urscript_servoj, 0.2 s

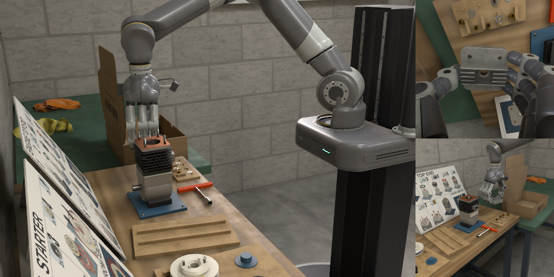R joints 50 35 50 92 -51 78 -88, 616 -139 963, 0 0 -100, 29 96 0, 69, tips 0 -48 176, 30 44 178, 0 44 178, -30 44 178. Torso joints 680. Base. Camera 898 1036 1364, -35 -88 -33, -92 38 -2
servoj([0.8669, 0.6186, 0.8749, 1.6069, -0.8929, 1.3642, -1.5413])
rq_move(140)
set_thumb([0.000, -0.048, 0.176])
set_index([0.030, 0.044, 0.178])
set_middle([0.000, 0.044, 0.178])
set_ring([-0.030, 0.044, 0.178])
set_torso([0.680])
set_base([0.000, 0.000, 0.0000])

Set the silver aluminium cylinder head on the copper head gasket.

servoj([0.7868, 0.5521, 0.8497, 1.5508, -0.8531, 1.4652, -1.2855])
rq_move(165)
set_thumb([0.000, -0.029, 0.173])
set_index([0.030, 0.033, 0.177])
set_middle([0.000, 0.034, 0.177])
set_ring([-0.030, 0.033, 0.177])
